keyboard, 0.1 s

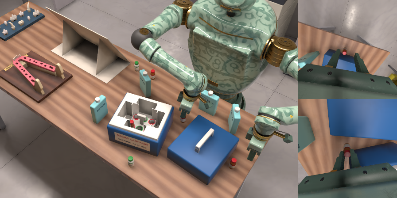R 156 1126 901, -13 99 5, -37 0 -93, 19. L 389 1050 654, 0 100 1, -53 0 -85, 44. Base. Camera 1215, 0 75 66, 100 0 0

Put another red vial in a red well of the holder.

R> a4 r26 e4 x5 L> a11 f17 w8
